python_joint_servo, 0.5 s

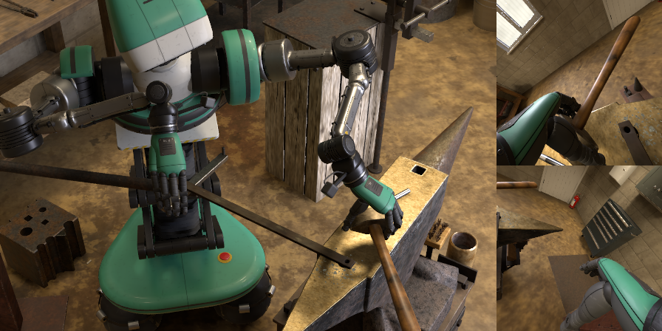R joints 122 28 -77 114 -109 100 -98, 502 2 955, 0 0 -100, 100 0 0, 96, tips 15 -12 123, 21 106 124, 4 106 125, -13 107 122, -28 104 102. L joints -31 117 48 98 69 -81 90, 604 424 854, 0 0 -100, -54 -84 1, 70, tips 28 14 122, 25 -70 125, 4 -73 125, -17 -86 125, -40 -76 112. Torso joints 104. Camera 1720 -30 2058, -75 12 -65, 17 99 -2
right.servo_j([2.137, 0.486, -1.340, 1.986, -1.895, 1.738, -1.710])
right.gripper.move(0.096)
right.move_thumb(0.015, -0.012, 0.123)
right.move_index(0.021, 0.106, 0.124)
right.move_middle(0.004, 0.106, 0.125)
right.move_ring(-0.013, 0.107, 0.122)
right.move_little(-0.028, 0.104, 0.102)
left.servo_j([-0.539, 2.047, 0.838, 1.712, 1.209, -1.420, 1.579])
left.gripper.move(0.070)
left.move_thumb(0.028, 0.014, 0.122)
left.move_index(0.025, -0.070, 0.125)
left.move_middle(0.004, -0.073, 0.125)
left.move_ring(-0.017, -0.086, 0.125)
left.move_little(-0.040, -0.076, 0.112)
torso.move(0.104)

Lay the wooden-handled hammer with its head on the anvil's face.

right.servo_j([2.137, 0.489, -1.339, 1.992, -1.895, 1.739, -1.708])
left.servo_j([-0.559, 2.033, 0.812, 1.729, 1.182, -1.407, 1.616])
left.gripper.move(0.055)
left.move_thumb(0.015, -0.015, 0.126)
left.move_index(0.024, -0.056, 0.121)
left.move_ring(-0.015, -0.073, 0.124)
left.move_little(-0.035, -0.068, 0.113)
